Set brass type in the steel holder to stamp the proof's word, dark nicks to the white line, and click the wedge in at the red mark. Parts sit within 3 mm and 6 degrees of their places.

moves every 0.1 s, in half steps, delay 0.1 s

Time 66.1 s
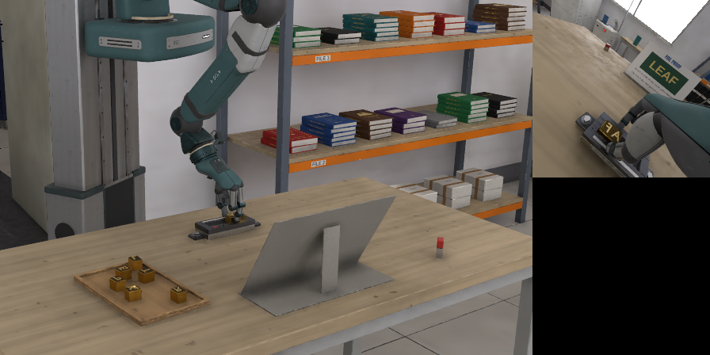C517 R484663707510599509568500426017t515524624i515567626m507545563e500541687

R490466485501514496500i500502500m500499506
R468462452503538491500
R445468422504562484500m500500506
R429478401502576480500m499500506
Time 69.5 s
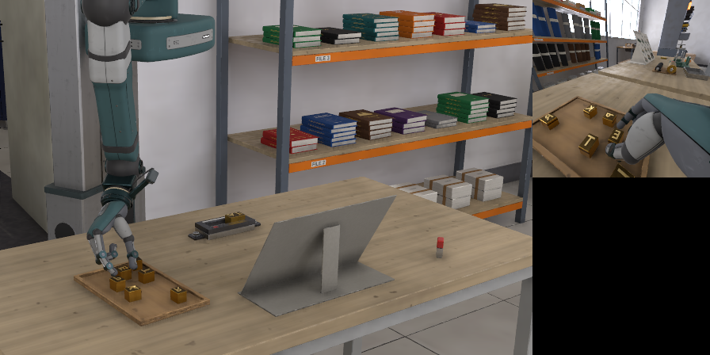C517 R435665631545579457431500427017t515524624i515569626m506543574e427540654

Rt500504500i500493499
Rt500502500i500496499
Rt500504499i500494499m500500498
R500500500501498501500m500500497
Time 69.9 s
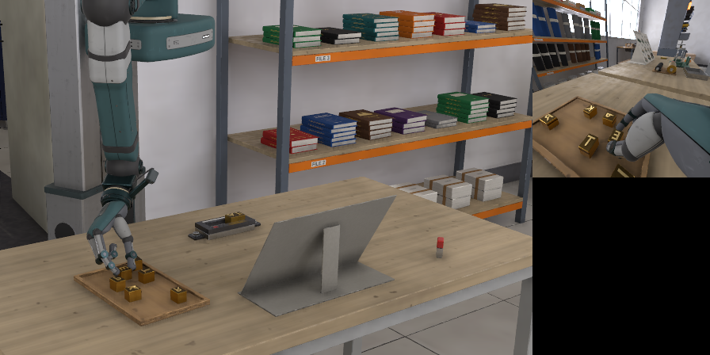C517 R435665631545579457431500427012t515527625i515565626m506543574e427540654

R501500499509492508500t501506499i501494499m500500497
R501498496516484518500m500500497
R503498494522470529500
R504498493526460536500t500505499m500500497
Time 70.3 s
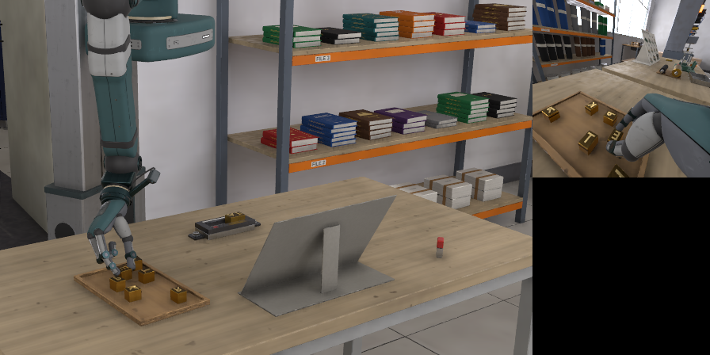C517 R435665631541585467438499422011t516527625i515564626m506544570e427537654

R507498493525454541500
R507498493520450539500
R507498496515448539500
R507498496511448538500
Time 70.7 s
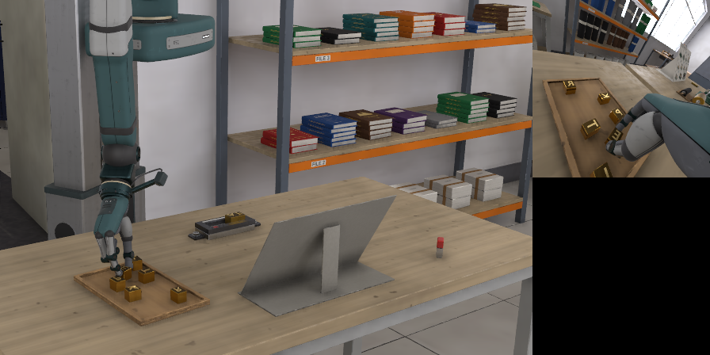C517 R435665631518598494473499404011t516527625i515564626m506544568e430526654

R506500497508456532500
R506498500505466524500
R506480503502482513500
R507462510500494503500
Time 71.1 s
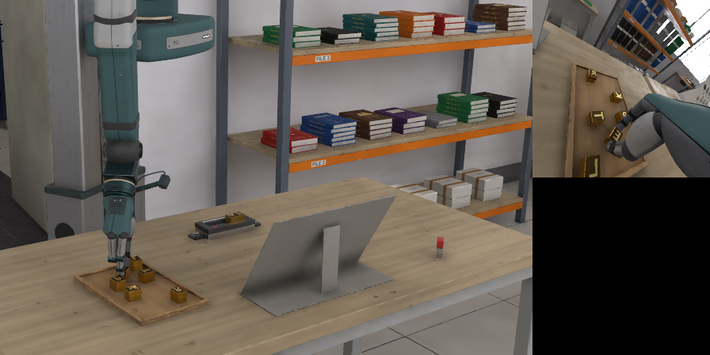C517 R435665631501600500497500400011t516527625i515564626m506544568e431524654

R522446535499496499500
R541440567500492497500
R560448594501488496500
R568464608501484496500
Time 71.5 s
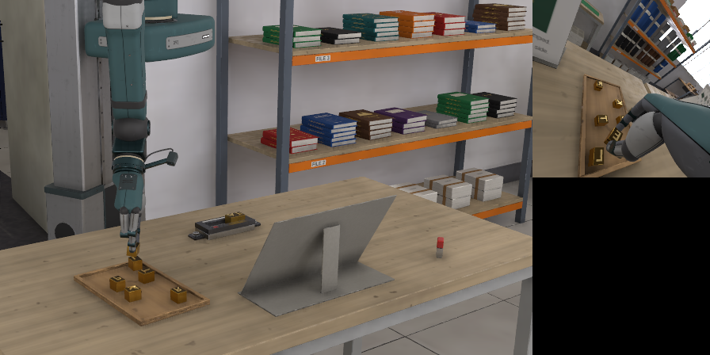C517 R441653640502600500502499400011t515527625i515564626m506544568e435515655

R573478615500480494500
R574486616500478494500
R576494618501474493500t499505499
R577500619503468494500
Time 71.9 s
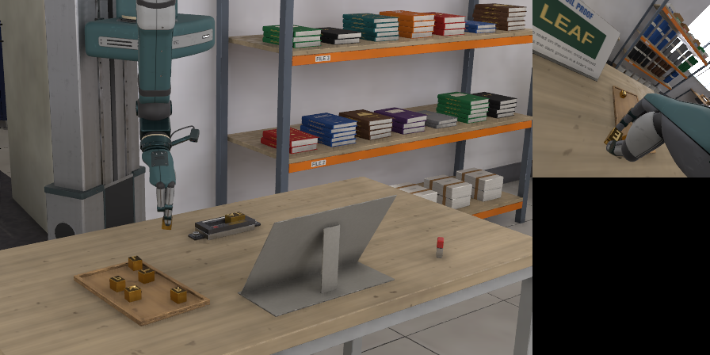C517 R455649664505600500517499401011t515527625i515564626m506544568e450515657

R578506620503462494500
R577510619503458494500
R574516613503454494500
R568522605503454494500
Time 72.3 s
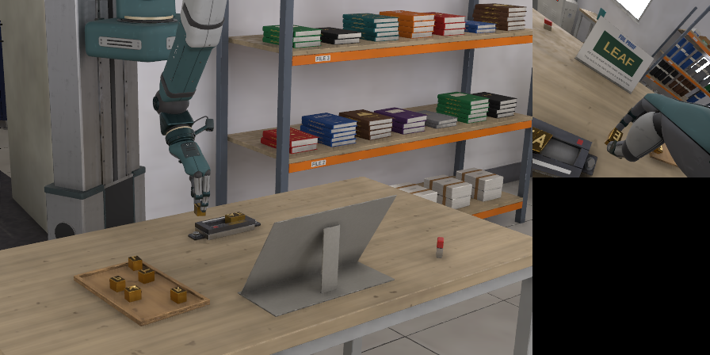C517 R470650689508600504543500410011t514527625i515564626m506544568e475525664

R551528580503464494500
R533528552503476497500
R517518525
R507506510501496499500
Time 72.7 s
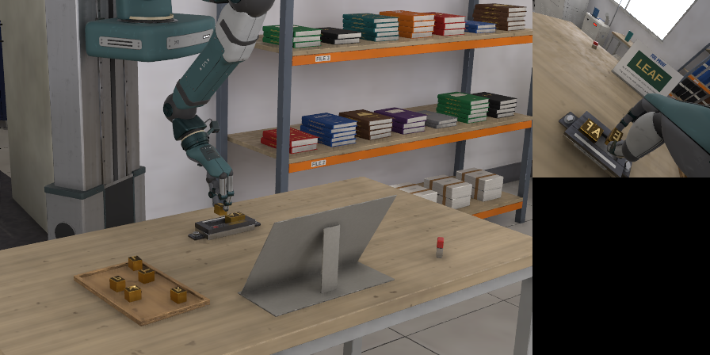C517 R479655703509599507563500422011t514527625i515564626m506544568e496536681

hold
hold
R501512499t502508498i501493498
R503522497501502499500t502514496i502487496m500500499
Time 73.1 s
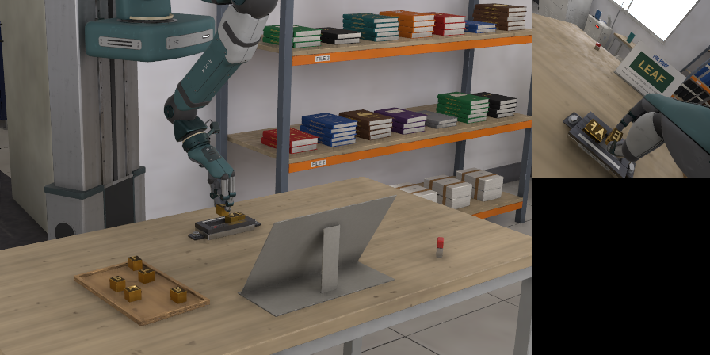C517 R480656704509599507563500422011t514527625i515564626m506544568e496536681

R501518499t503520493i503481493m500501498
Rt503520493i503480493m500500497
R500500500t503520494m500500497
Rt502520494m500500497
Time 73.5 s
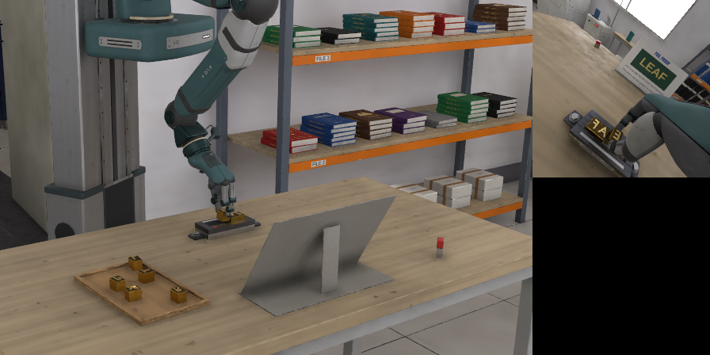C517 R480659703509599507562500422010t515529624i516563626m506544565e496539681

R500500500m500501498
R500504500
R500510500
R500512500
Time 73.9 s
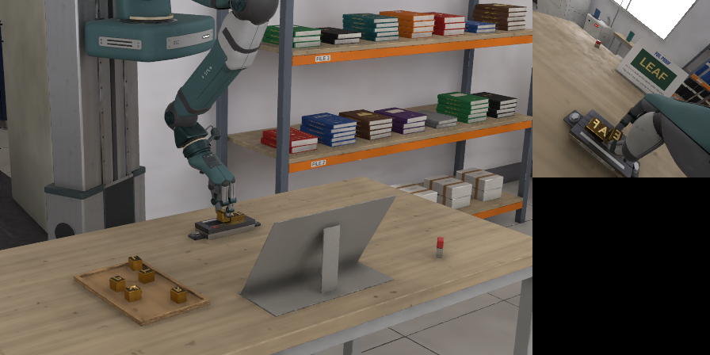C517 R480660703510599507562500422010t514529624i516563626m506545563e496539682

R500514500
R501512501
R503508503501500499500
R503502503
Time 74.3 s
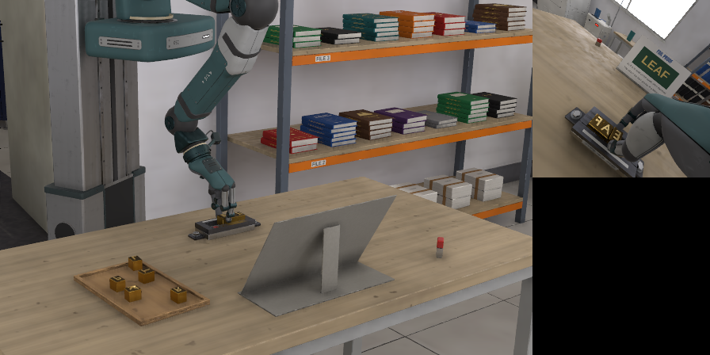C517 R480662704510599508563500422010t514529624i516563626m506545563e496542682

hold
hold
R500502500t503515496i502485495
Rt501505499i501495499
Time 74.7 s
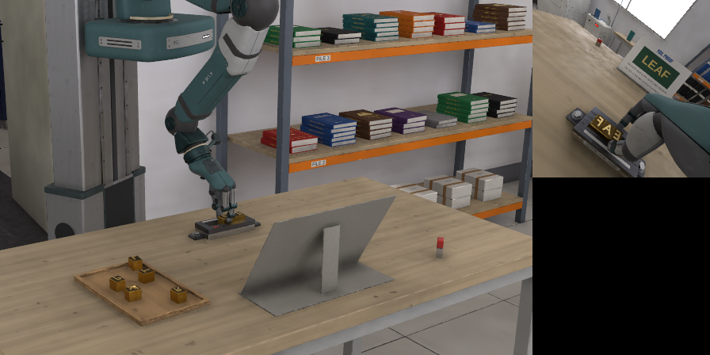C517 R480663704510599508562500422010t514529624i516563626m506545563e496542682

Rt500499500i500501500
Rt500497500i500503500
Rt500495500i500505500
R500496500t500495500i499506500m500499505
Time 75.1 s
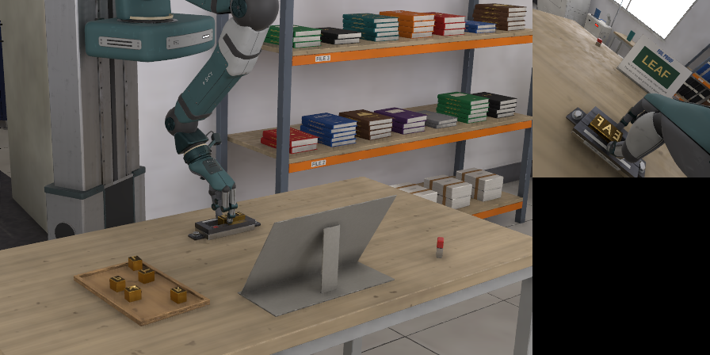C517 R480663704510599508562500422014t514526624i516566626m506545563e496542682

R497482497499500501500m500498507
R490466487497502503500t501499500m500498508
R468462458490510507500t501501500i500500499m500500506
R445466430483514512500m500500502
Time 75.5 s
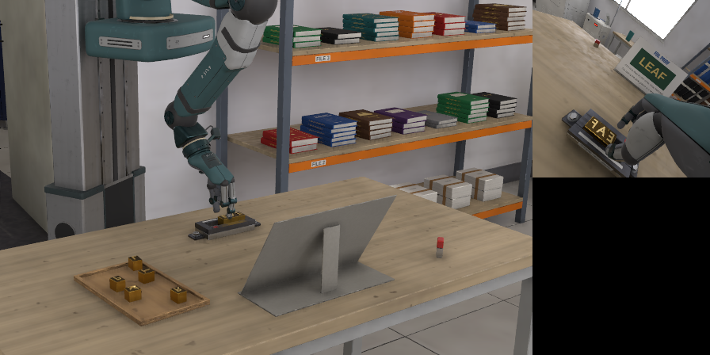C517 R479658702509599506562500421019t515522624i515571626m506543570e495539681

R429474409480516517500i500499500m500500502
R423482401481516520500m500501502
R420490398482514524500m500501502
R419496397483508526500i500499500
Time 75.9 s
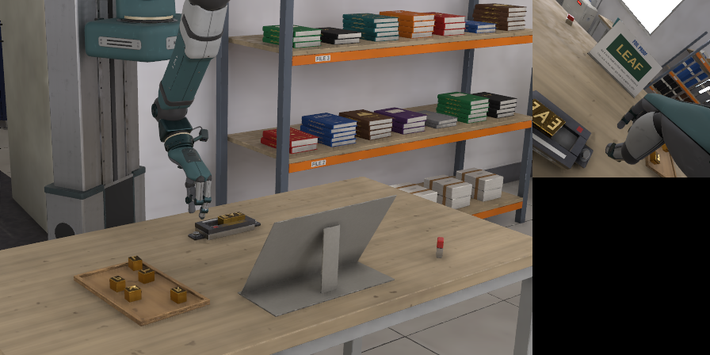C517 R462653680494599491552495415018t515524624i515571626m506543574e468529661

R419502394485504527500
R420506395486502529500
R422512399489498528500
R428518411491496527500
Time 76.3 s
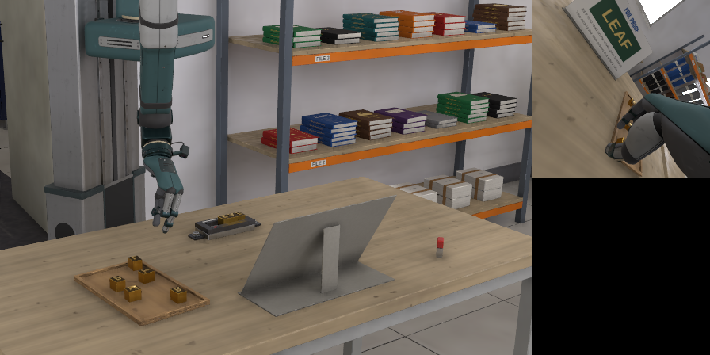C517 R448654660477596483551497414018t515524624i515570626m506544574e451524656

R447524434493496521500
R467526460496496513500
R484516482
R494504494
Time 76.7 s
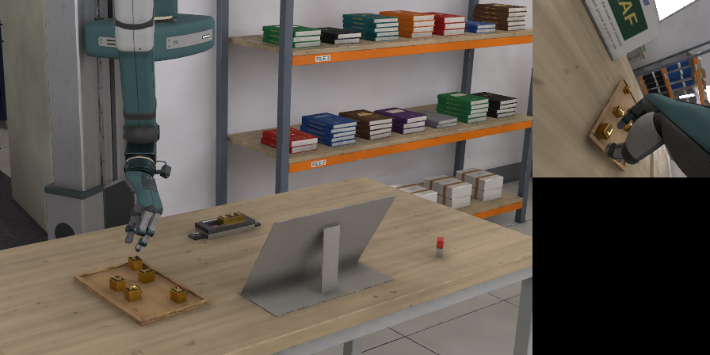C517 R438659648466591478554500416018t515524624i515570626m506544574e440525654

R497500500500500500500
hold
R501502499
R508504491500498500500
R512510484
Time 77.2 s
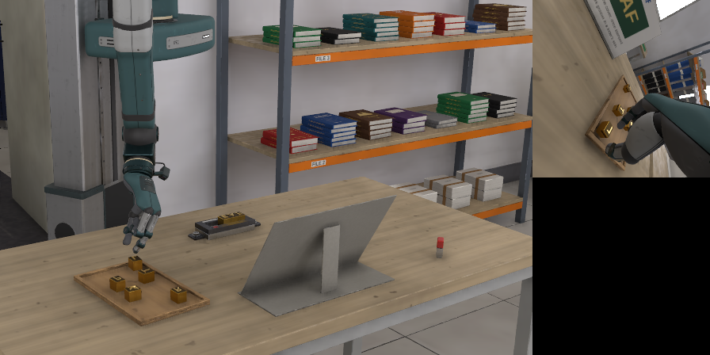C517 R437659647465591478554500416018t515524624i515570626m506544574e439525654

R510516487500498500500
R506522491
R504522496
R501520499
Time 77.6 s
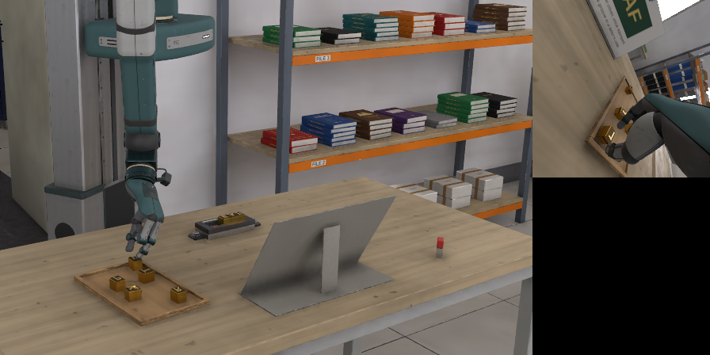C517 R439662645466591477555500417018t515524624i515570626m506544574e440528654

R501512501
hold
hold
R500500500
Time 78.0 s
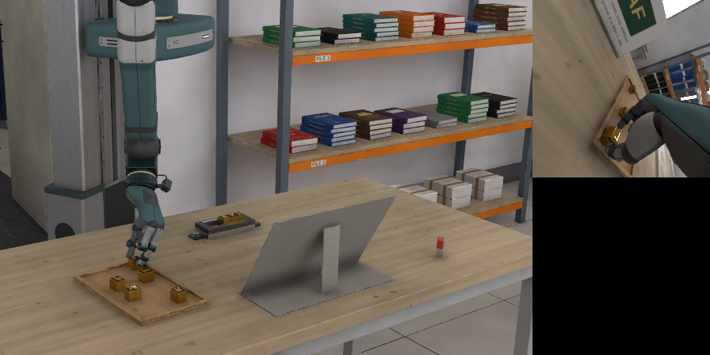C517 R439665645466591477555500417018t515524624i515570626m506544574e441530654

Rt500504500i500494500
hold
Rt500504500i500494500
Rt500504500i500499500
Rt500501500i500497499
Rt500504499i500494498m500500498
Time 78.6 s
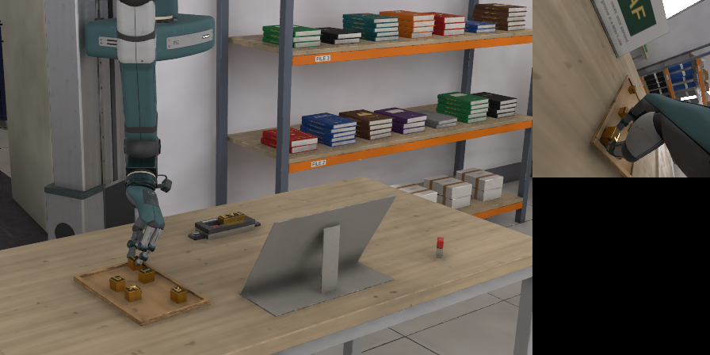C517 R439665645466591477555500417012t515527624i515566626m506544574e441530654

R500500500501502499500t500503499m500500497
R500500497506512491500t500505499i501494499m500500497
R499500496510524481500m500500497
R494498494514540471500m500500497
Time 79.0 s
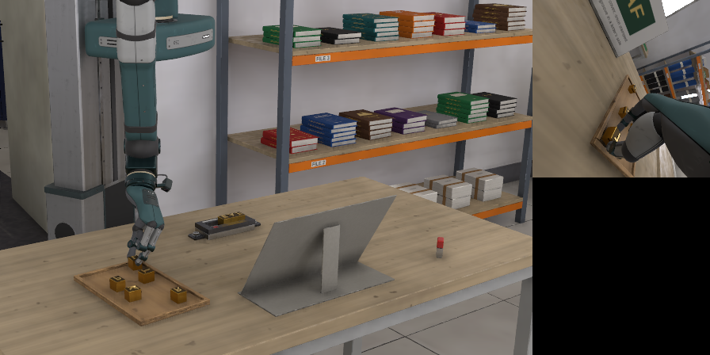C517 R439665645467592480553500415012t515527624i515564625m507544571e440530654

R494498494514550463500m500500497
R493500496511556460500
R491500497508558460500
R492500500504560459500
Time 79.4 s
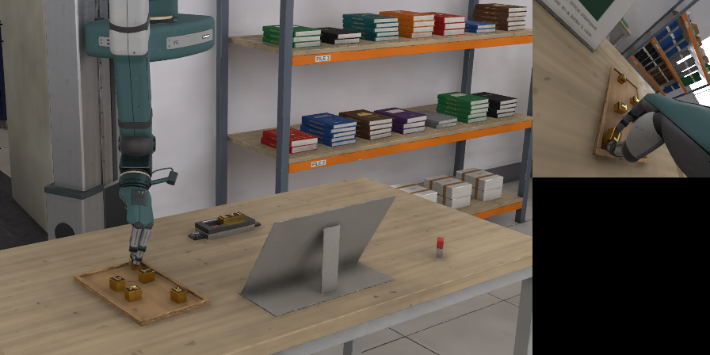C517 R439665644487599496521499402012t514527624i515564625m507544568e437526654

R492502500499558460500
R493502502497548466500
R496498501495536476500
R497484503497518486500t502505499i500496499m500500499
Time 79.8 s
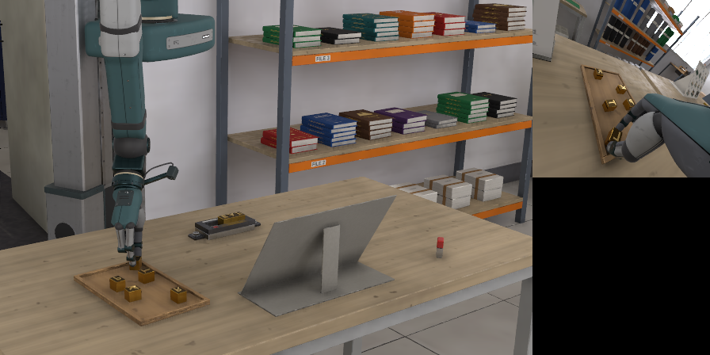C517 R439665644514599497481500402012t514527624i516564625m507544568e433528653

R503464508
R520444531500492503500
R539434557501482504500
R558444584500472506500
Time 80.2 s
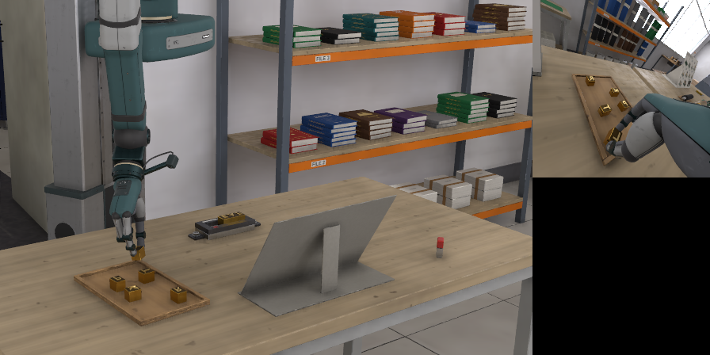C517 R440658647520598495475500403012t516527624i515564625m507544567e434523654

R571462599500464506500
R577478608502456507500
R580490610502452507500
R581500612500446506500
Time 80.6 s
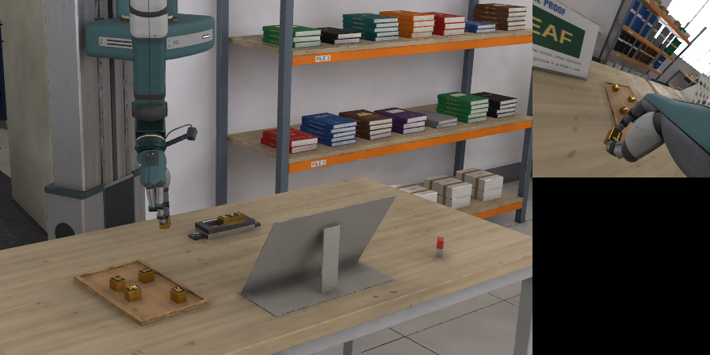C517 R453649667515599499499500400012t516527624i515564625m507544567e449519656

R580506613499442504500
R578516609499440504500
R571524599499440504500
R552530575499454504500
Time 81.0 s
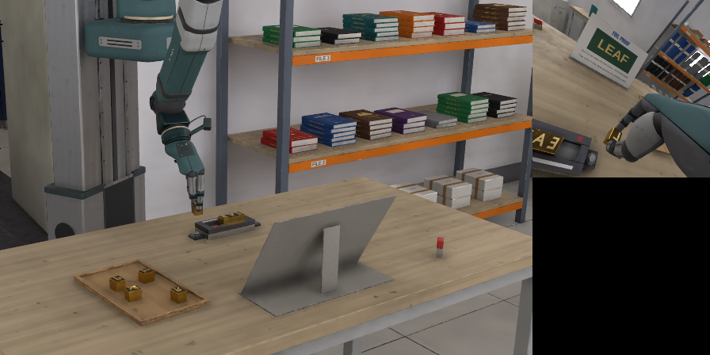C517 R470651692509600504543500410012t516527624i515564625m507544567e483531669

R532528548499470501500
R516520524500486500500
hold
hold
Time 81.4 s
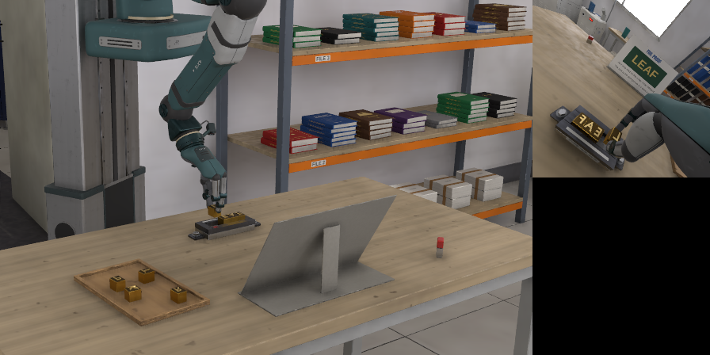C517 R475656700507600504559500420012t516527624i515564625m507544567e491536676

hold
hold
hold
R501512499t500510498i502491498
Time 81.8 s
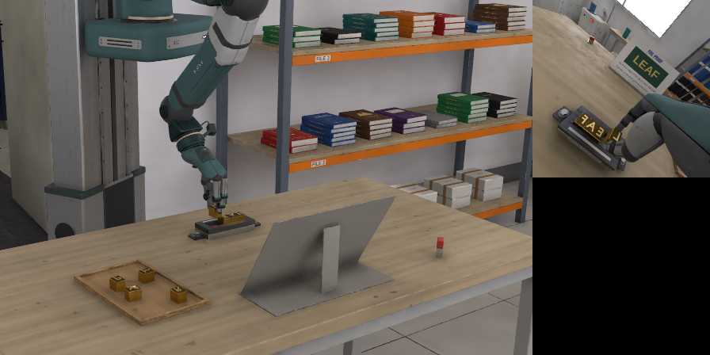C517 R475656701507600505560500420012t516527624i515564625m507544567e491537676

R501522496t501517495i503485495
R501516496t501520494i503481494m500500498
R499506499i502481493m500500497
Rt501520494i502480493
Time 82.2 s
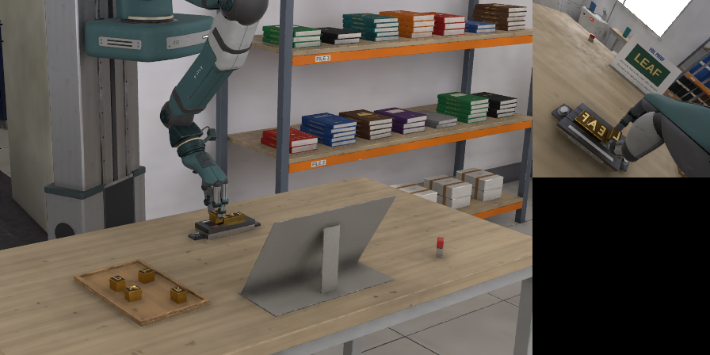C517 R476659700507600505559500420010t515529624i516563625m507544566e491539676

Rm500501498
Rm500501498
R500504500
R500508500501502499500
